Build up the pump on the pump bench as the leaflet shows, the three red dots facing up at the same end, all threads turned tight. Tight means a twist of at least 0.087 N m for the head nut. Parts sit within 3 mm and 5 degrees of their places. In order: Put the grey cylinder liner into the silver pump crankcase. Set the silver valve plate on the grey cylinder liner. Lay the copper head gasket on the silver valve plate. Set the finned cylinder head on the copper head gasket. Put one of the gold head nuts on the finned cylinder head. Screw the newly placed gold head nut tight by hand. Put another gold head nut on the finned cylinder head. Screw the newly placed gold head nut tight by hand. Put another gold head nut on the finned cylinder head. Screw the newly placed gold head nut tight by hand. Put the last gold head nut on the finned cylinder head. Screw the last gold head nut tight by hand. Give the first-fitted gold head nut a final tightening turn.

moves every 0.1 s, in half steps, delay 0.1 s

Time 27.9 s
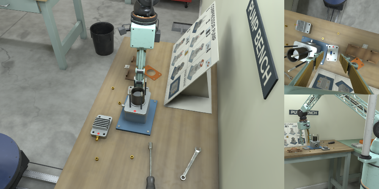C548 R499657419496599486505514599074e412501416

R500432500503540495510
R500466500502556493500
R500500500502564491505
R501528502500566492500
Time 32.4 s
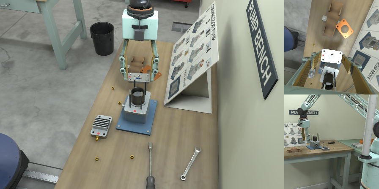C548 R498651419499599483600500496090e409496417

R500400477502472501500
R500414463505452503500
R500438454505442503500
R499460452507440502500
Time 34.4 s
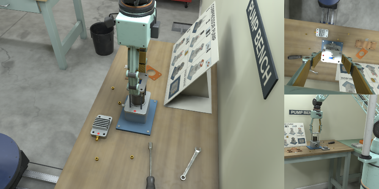C548 R497630388502600500522500598090e399478390

hold
R502502501
R502506501502500499500
R502508499504500499500
R500506500
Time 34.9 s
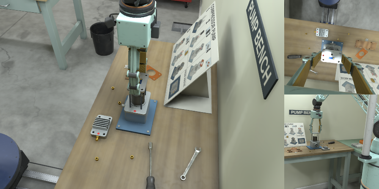C548 R498631388502600500521500598090e399479390

R500504500
R500506500
R500508500
R500510500
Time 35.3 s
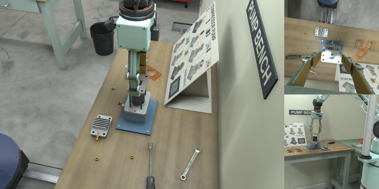C548 R498632388502600501521498598090e399479389

R500510500
R500510500
R500512500
R500512500
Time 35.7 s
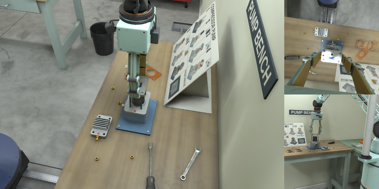C548 R498634388502600501521498598090e400480389

R500510500
R500510500
R500512500
R500512500
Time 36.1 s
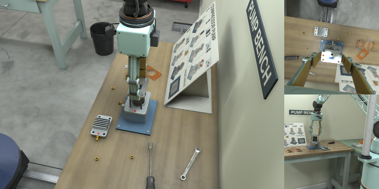C548 R498637388503600501521498598090e401481389

R500510500
R500510500
R500510500
R500510500
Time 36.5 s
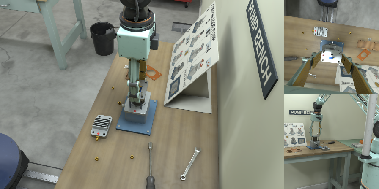C548 R498640388502600501521498598090e402483389

R500508500500500500510
hold
hold
hold
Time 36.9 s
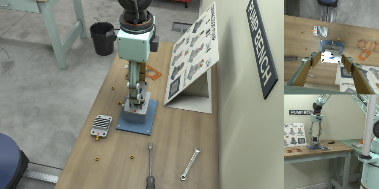C548 R498641388503600501521498598097e403484389

hold
hold
R500464500
R501426502
R500396506500502500500
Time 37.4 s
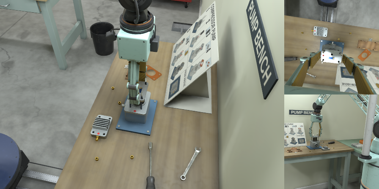C548 R498639388502600501521498598100e402482389

R504400515499504502495
R512434549499512504500
R521482583500520506490
R526532599500524506500
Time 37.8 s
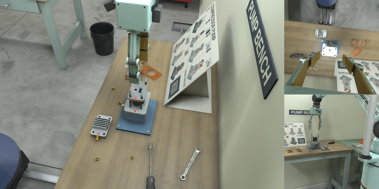C548 R499619393503600501525498597098e395474392

R525558597501524504495
R525570595503522503500
R523572595503522503496
R523572595503524503500
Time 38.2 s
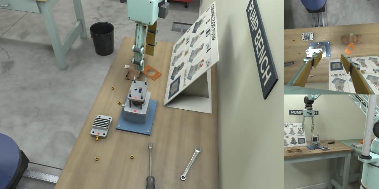C548 R504628414498600501542500591085e404485404

R523570595504524501495
R524572593504522501500
R523574589504522501497
R521584581504520499500
